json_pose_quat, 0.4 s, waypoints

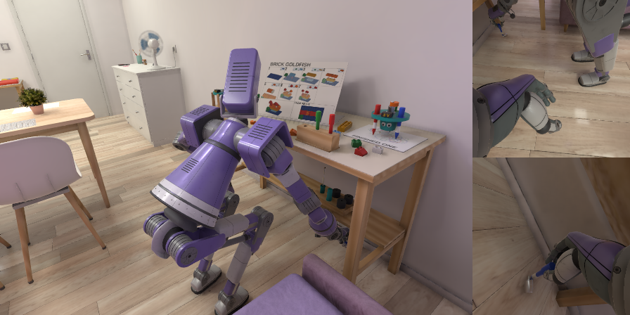R 613 -355 114, 25 -37 -89, 96 22 17, 11, tips 16 34 124, 24 61 124, 7 60 125, -10 43 56. L 291 285 267, -52 27 -81, -18 89 41, 40, tips 15 -19 124, 24 -74 126, 6 -74 125, -10 -40 66. Base. Camera -519 -750 1168, 61 66 -43, 71 -70 -6
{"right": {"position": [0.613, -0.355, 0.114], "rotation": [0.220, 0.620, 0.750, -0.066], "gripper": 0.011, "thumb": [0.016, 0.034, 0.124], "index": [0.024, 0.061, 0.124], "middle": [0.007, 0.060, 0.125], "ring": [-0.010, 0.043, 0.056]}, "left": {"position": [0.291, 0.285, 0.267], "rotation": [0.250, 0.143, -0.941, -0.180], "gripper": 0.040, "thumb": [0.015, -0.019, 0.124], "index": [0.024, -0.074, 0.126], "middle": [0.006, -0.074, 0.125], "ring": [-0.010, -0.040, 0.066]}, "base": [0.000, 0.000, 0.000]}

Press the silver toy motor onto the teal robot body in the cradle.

{"right": {"position": [0.609, -0.361, 0.114], "rotation": [0.221, 0.612, 0.755, -0.077], "gripper": 0.000, "thumb": [0.017, 0.051, 0.119], "index": [0.022, 0.053, 0.122], "middle": [0.006, 0.052, 0.121]}, "left": {"rotation": [0.249, 0.144, -0.940, -0.184]}}
